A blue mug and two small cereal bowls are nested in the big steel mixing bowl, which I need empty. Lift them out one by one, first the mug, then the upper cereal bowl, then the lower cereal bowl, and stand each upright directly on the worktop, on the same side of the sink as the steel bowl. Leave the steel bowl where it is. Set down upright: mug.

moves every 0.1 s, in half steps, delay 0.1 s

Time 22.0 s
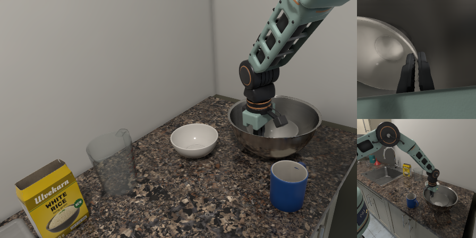C528 R546612417505600504425506434006e560488347

R500484500504498495500
R502466501509498489500
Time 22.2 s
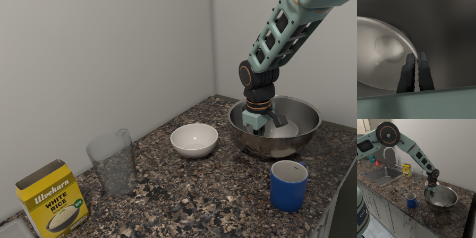C528 R546612417505600504425507434006e560488347

R503442503516498485500
R506424502520500480500
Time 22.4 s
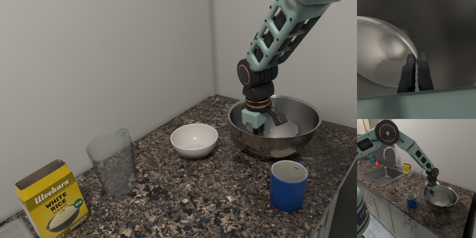C528 R546610417508599507426511434004e558486346

R508414506521500478500
R511412509524500475500
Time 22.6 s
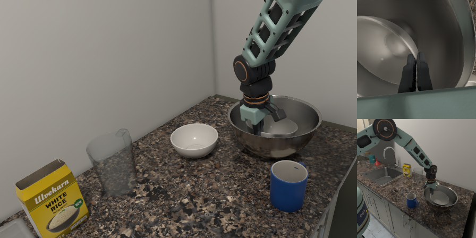C528 R547605417513598512427517434003e555482343

R506432505517500480500
R503458503
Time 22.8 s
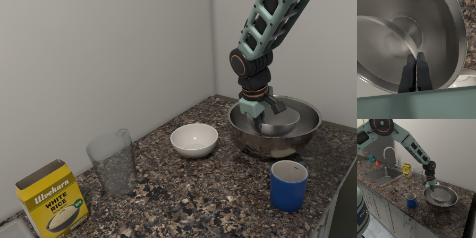C528 R547598418519597518428526435003e551478339

hold
hold
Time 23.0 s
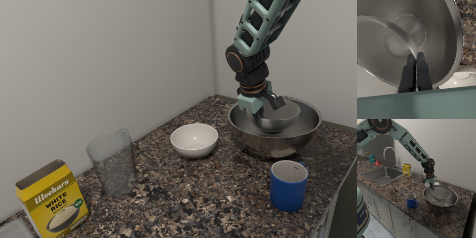C528 R547595418522596520429529436003e548475336

R500494500503500497500
hold
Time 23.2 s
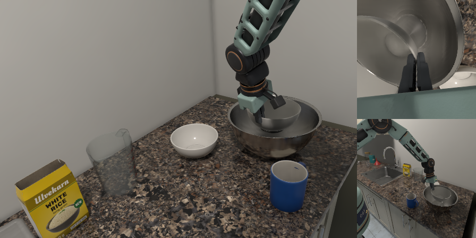C528 R548595418522595520429530436003e547475336

hold
hold
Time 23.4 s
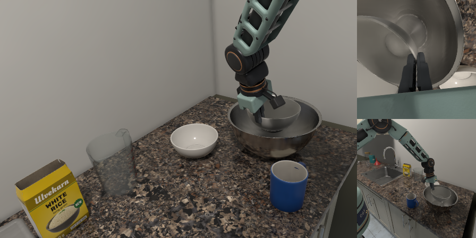C528 R548595418523595520429530436003e547475336

R494466492
R482434482
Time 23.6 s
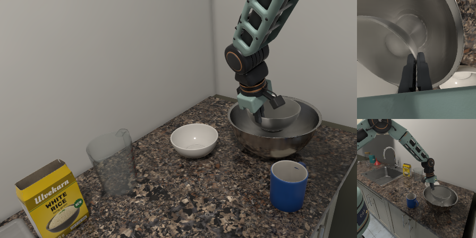C528 R547594418523595520429531436003e547475336

R462408462
R439404442
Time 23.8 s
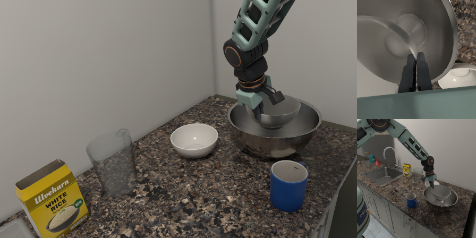C528 R546589417523595520429531436003e547473334

R420418424
R407438412501500498500
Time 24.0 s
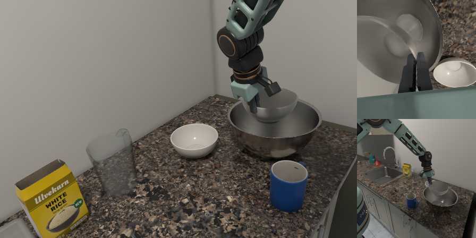C528 R541582413523595521429531436003e546467330

R399460403
R396478400
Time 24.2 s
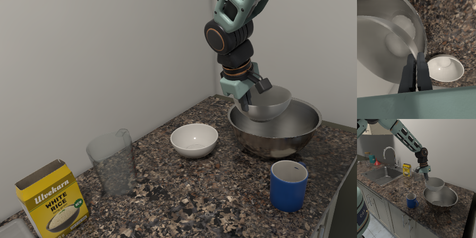C528 R534578406523595521429531436003e543462324

R394498399501500498500
R396518400
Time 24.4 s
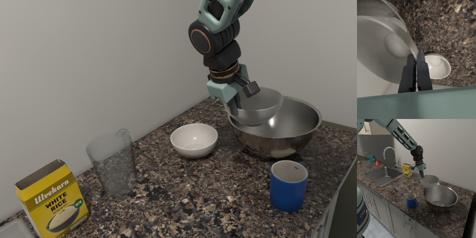C528 R526576398523595521429531437003e539459319

R399538403
R405558408
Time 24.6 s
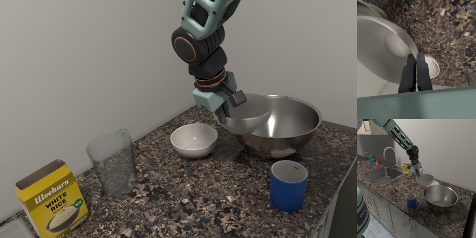C528 R518578391523595521429531437003e535458314

R414580416e421532475
R425596428e418546485
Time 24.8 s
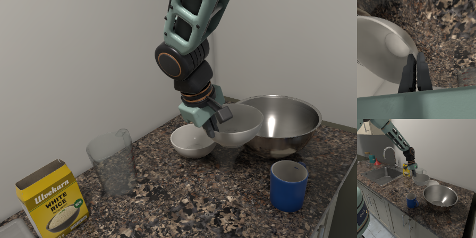C528 R510582384523595521429531437003e530459312

R439614442503500500500
R454624455
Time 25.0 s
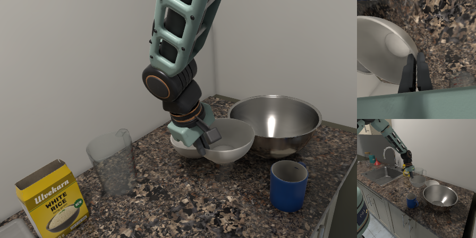C528 R504590378523595521429531437003e524462310

R471622470
R484608481
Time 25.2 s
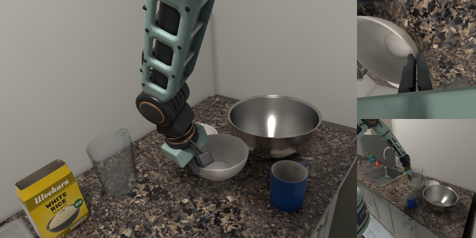C528 R501600375523595521429531437003e517467311

R494582492
R498554496
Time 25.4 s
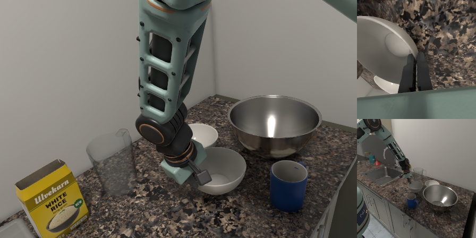C528 R500609374523595521429531437003e513473312

R498530499
hold
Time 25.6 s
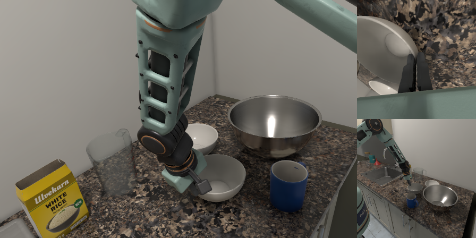C528 R499613373523595521429531437003e510477314

hold
hold
